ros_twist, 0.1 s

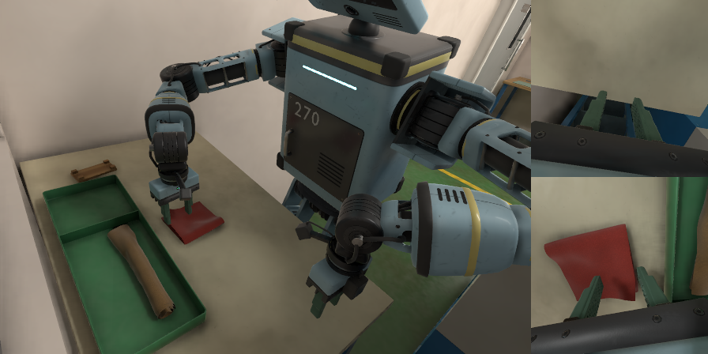R 438 -115 899, -7 0 -100, 99 9 -7, 52. L 344 312 961, 1 0 -100, -100 1 -1, 38. Base. Camera 711 464 1465, -58 -59 -55, -77 62 15

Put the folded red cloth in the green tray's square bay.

right_twist: {linear: {x: 0.012, y: 0.016, z: 0.006}, angular: {x: 0.00, y: 0.00, z: 0.00}}
right_gripper: {position: 0.052}
left_twist: {linear: {x: 0.000, y: 0.000, z: 0.000}, angular: {x: 0.00, y: 0.00, z: 0.00}}
left_gripper: {position: 0.038}
cmd_vel: {linear: {x: 0.000, y: 0.000}, angular: {z: 0.00}}
